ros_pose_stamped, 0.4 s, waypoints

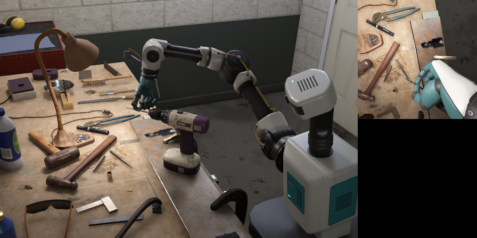R 452 -519 1108, 59 40 -70, -48 -53 -70, 0, tips 18 37 106, 20 52 108, 6 45 62, -10 42 56, -22 41 51. Camera 765 757 1800, -31 -82 -48, -94 35 1
pose: {position: {x: 0.4516, y: -0.5192, z: 1.1076}, orientation: {x: -0.850, y: 0.359, z: -0.208, w: 0.325}}
gripper: {position: 0.0000}
thumb: {thumb_x: 0.0181, thumb_y: 0.0371, thumb_z: 0.1063}
index: {index_x: 0.0196, index_y: 0.0518, index_z: 0.1076}
middle: {middle_x: 0.0063, middle_y: 0.0447, middle_z: 0.0625}
ring: {ring_x: -0.0103, ring_y: 0.0420, ring_z: 0.0562}
little: {little_x: -0.0219, little_y: 0.0414, little_z: 0.0507}

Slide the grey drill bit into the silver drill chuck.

pose: {position: {x: 0.4504, y: -0.5179, z: 1.1071}, orientation: {x: -0.851, y: 0.359, z: -0.206, w: 0.323}}
thumb: {thumb_x: 0.0186, thumb_y: 0.0415, thumb_z: 0.1042}
index: {index_x: 0.0202, index_y: 0.0479, index_z: 0.1054}
middle: {middle_x: 0.0063, middle_y: 0.0447, middle_z: 0.0624}
ring: {ring_x: -0.0105, ring_y: 0.0422, ring_z: 0.0560}
little: {little_x: -0.0215, little_y: 0.0414, little_z: 0.0506}
